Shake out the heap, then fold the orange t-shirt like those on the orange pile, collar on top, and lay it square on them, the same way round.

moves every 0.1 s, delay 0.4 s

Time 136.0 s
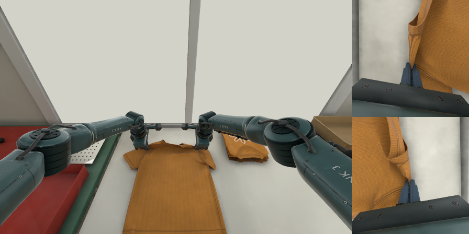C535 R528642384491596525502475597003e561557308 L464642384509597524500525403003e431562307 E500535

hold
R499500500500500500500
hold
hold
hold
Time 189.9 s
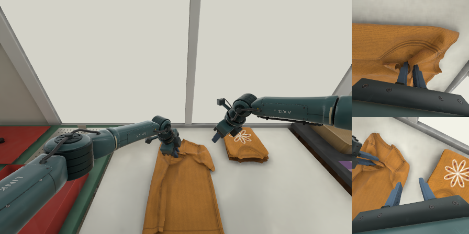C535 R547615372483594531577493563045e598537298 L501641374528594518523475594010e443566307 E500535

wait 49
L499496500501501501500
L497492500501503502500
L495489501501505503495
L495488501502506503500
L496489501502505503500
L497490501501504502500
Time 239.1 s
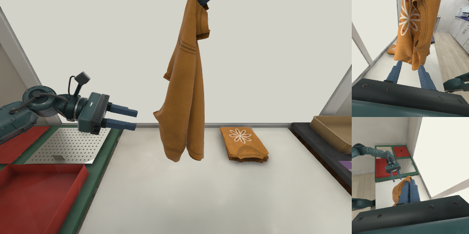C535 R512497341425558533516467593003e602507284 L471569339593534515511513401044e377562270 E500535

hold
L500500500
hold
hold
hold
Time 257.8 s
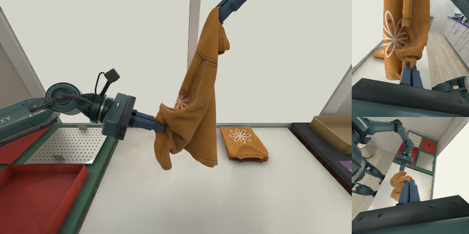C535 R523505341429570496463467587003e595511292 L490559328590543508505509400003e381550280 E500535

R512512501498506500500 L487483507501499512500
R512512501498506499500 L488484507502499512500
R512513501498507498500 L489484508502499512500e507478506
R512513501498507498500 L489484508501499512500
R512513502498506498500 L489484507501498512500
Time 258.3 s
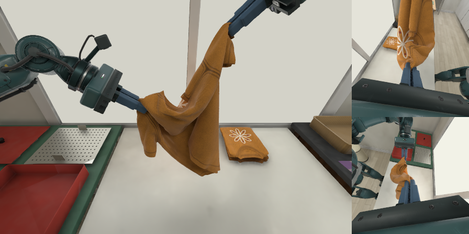C535 R529512341429571502474471592003e603515289 L481549333577563512506513401003e383539282 E500535

R512513502498506498500 L489484507501498512500
R512513501499507498500 L490484507501499512500
R512514501499507497500 L490485507501499513500
R512514502498507497500 L490485507501499513500
R511513502498506498500 L491486507501498511500
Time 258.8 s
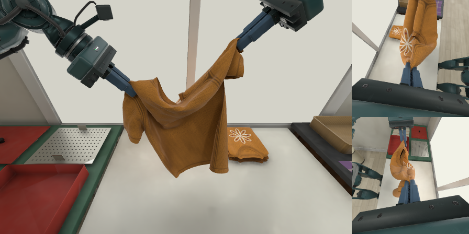C535 R536519342433574508485476596003e609518285 L475540337561578516505516401003e388528286 E500535

R511512502499506498500 L491486507501498511500
R511512501499506497500 L492487506501499511500
R511512501499506497500 L493487505501499510500
R509511501499505498500 L493489506501499509500
R509510501499505499500 L493489505501499509500
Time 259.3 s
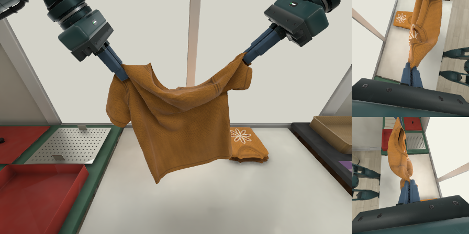C535 R542526343438577514496478598003e614521281 L469532341541589518503518402003e395518289 E500535

R508508501499505499500 L493490505501499508500
R507507501499504499500 L494491504501499507500
R503504501500502499500 L497495502
R501502500e501497497 L499499501500500502500
R500500500
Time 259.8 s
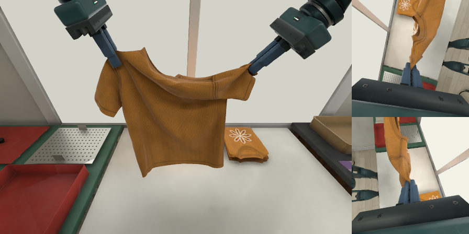C535 R548532343442579519505480598003e617523278 L465526343525595520502521402003e402511291 E500535

L500500500500500500500
hold
hold
hold
hold
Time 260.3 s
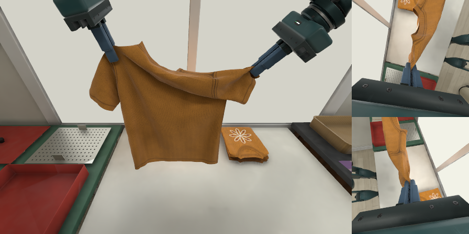C535 R549533344443580520507480598003e617522276 L465524344521596521501521402003e403509291 E500535

hold
hold
hold
hold
hold
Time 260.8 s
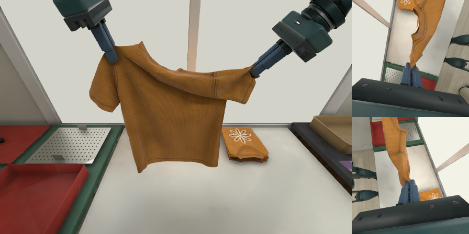C535 R549533344443580520507480598003e617522276 L465524344521596521501521402003e403509291 E500535

hold
hold
hold
hold
hold
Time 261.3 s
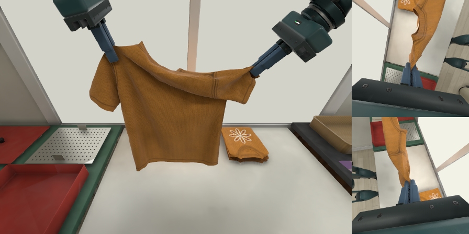C535 R549533344443580520507480598003e617522277 L465524344521596521501521402003e403510291 E500535

hold
hold
hold
hold
hold
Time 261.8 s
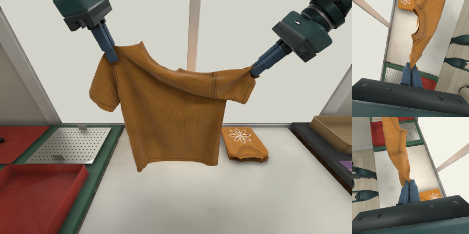C535 R549533344443580520507480598003e617522277 L465524344521596521501521402003e403510291 E500535

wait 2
R495507499500500503500 L502499499
R489514499500500505500 L505498499501499500500
R486519499500499507500 L506498499
R483520498499499508500 L506498499502499500500
R482522498499499508500 L507498499502498500500
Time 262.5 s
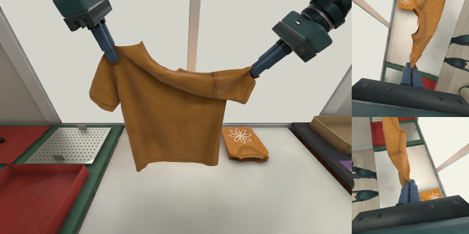C535 R548533344443579520507480598003e618523276 L465524344521596521501521402003e403509291 E500535

R481524498500499508500 L508497499
R480526498500499509500 L508497499502499500500
R479527498500499510500 L509498498502499500500
R478528498500499510500 L509498498502498500500
R478528498500499510500 L509497499502498500500
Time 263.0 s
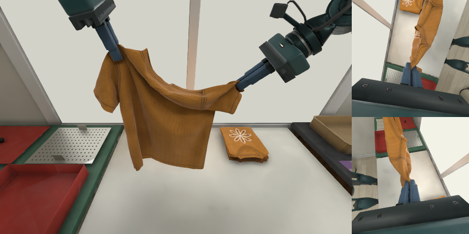C535 R540544343432571519508482598003e620530276 L468523343520595524504523403003e405508292 E500535

R478529498499499511500 L509497499502498500500
R478528498499499511500e498517504 L509497499502499500500
R478528498500499510500 L509497498502499500500
R478527498500499509500 L508497498502498500500
R479526498500499509500 L508497499502498500500
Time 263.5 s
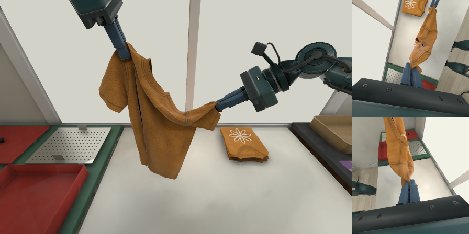C535 R527560342420558517509483598003e621541277 L473522343519594527506527404003e408506292 E500535

R481525499500499509500 L508498499
R482523499500500509500 L507498499501499500500
R484521499500500508500 L506497499502499500500
R485519499500499507500 L505498499502499500500
R488516499500499506500 L505498499501499500500
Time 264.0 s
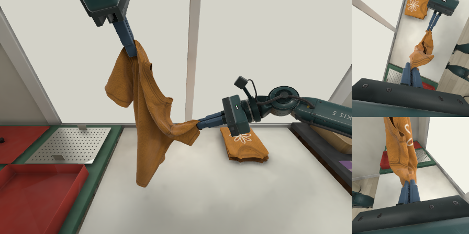C535 R516575341410542515510486598003e618552280 L478520342518593531509530405003e410505292 E500535

R492510499500500503500
hold
hold
hold
hold
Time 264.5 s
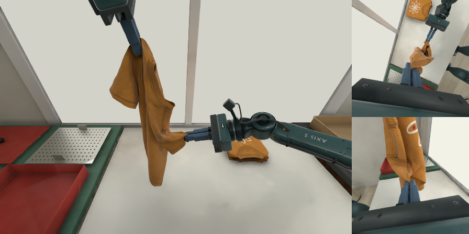C535 R507585340406530514510487599003e614563281 L481519341517593534511532406003e412503293 E500535

hold
L500500500
R500500500500500500540
hold
hold
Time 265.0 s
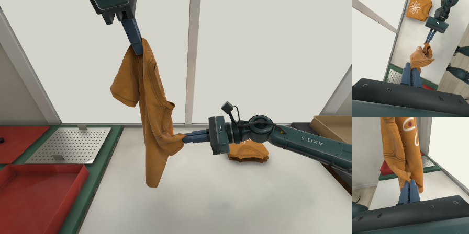C535 R507586340406530514510487599003e614563281 L481519341518593534511532406003e412503293 E500535

hold
hold
hold
hold
hold
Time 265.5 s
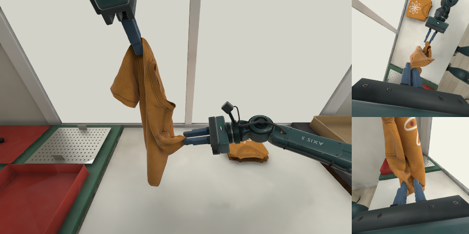C535 R507586340406530514510487599028e614563281 L481519341518593534511532406003e412503293 E500535

hold
hold
hold
hold
hold
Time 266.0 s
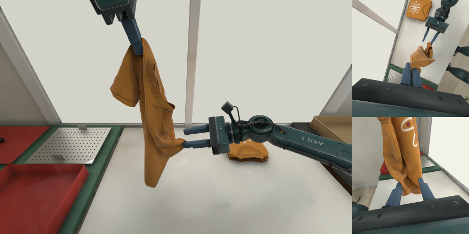C535 R507586340406530514510487599043e614563281 L481519341518593534511532406003e412503293 E500535

R504495500499500502500
R508490500499499503500
R510487499499499504500
R511486499499499505500
R512485498498499505500
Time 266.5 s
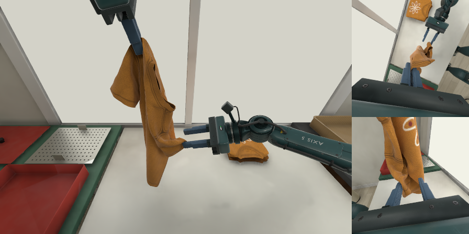C535 R507585340405530514510487599043e614563281 L481519341518593534511532406003e412503293 E500535

R512484498498500506500
R512484498498499506500
R511485499499499505500
R509487500499499504500e504496496
R508490499499499504500
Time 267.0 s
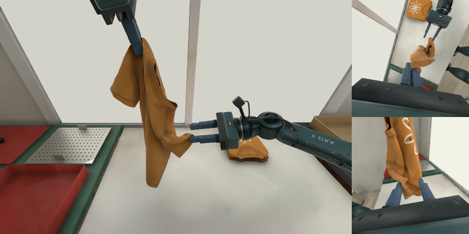C535 R513578339403522512510490599043e617563277 L481519341518593534511532406003e412503293 E500535

R505494499
hold
R500499500
hold
hold
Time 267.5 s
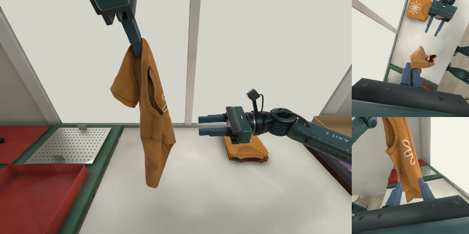C535 R518571339401513510509493599043e619563274 L481519341518593534511532406003e412503293 E500535

hold
hold
hold
hold
hold
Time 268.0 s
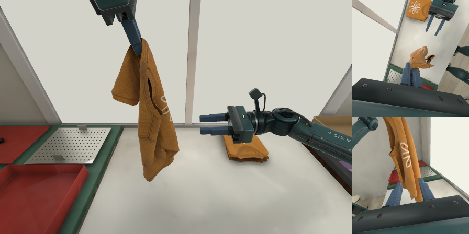C535 R519571339401513510509493599043e619563274 L481519341518593534511532406003e412503293 E500535

hold
hold
hold
hold
hold
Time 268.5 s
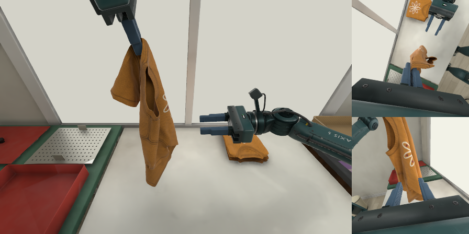C535 R519571339401513510509493599043e619563274 L481519341518593534511532406003e412503293 E500535

hold
hold
hold
hold
hold
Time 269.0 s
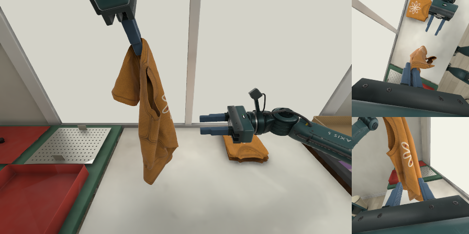C535 R519571339401513510509493599043e619563274 L481519341518593534511532406003e412503293 E500535

hold
hold
hold
hold
hold
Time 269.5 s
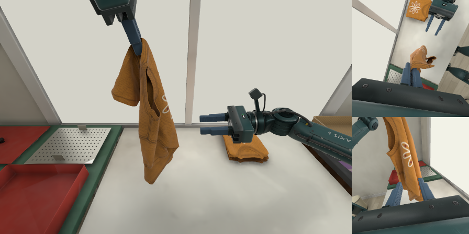C535 R519571339401513510509493599043e619563274 L481519341518593534511532406003e412503293 E500535

hold
hold
hold
hold
hold
